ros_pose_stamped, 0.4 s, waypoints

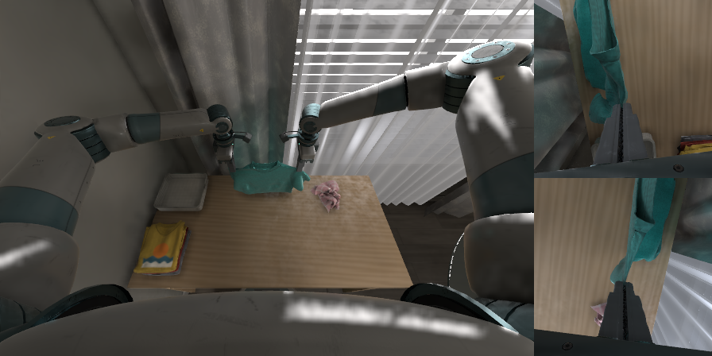R 608 -140 1057, 5 0 -100, 100 0 5, 2. L 606 147 1056, 5 0 -100, -100 -1 -5, 3. Base. Head 0 54. Camera 130 1 1658, 58 0 -82, 0 -100 0
right_pose: {position: {x: 0.6076, y: -0.1400, z: 1.0567}, orientation: {x: 0.705, y: 0.709, z: 0.017, w: 0.018}}
right_gripper: {position: 0.0022}
left_pose: {position: {x: 0.6060, y: 0.1469, z: 1.0563}, orientation: {x: -0.709, y: 0.705, z: -0.018, w: 0.019}}
left_gripper: {position: 0.0026}
base: {forward: 0.0000, left: 0.0000, turn_left: 0.000}
head: {pan: -0.002, tilt: 0.951}

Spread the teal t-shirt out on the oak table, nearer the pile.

right_pose: {position: {x: 0.5576, y: -0.1399, z: 1.0067}, orientation: {x: 0.705, y: 0.709, z: 0.004, w: -0.003}}
right_gripper: {position: 0.0000}
left_pose: {position: {x: 0.5560, y: 0.1470, z: 1.0063}, orientation: {x: -0.707, y: 0.707, z: -0.001, w: 0.003}}
left_gripper: {position: 0.0018}
base: {forward: 0.0000, left: 0.0000, turn_left: -0.001}
head: {pan: -0.015, tilt: 0.952}
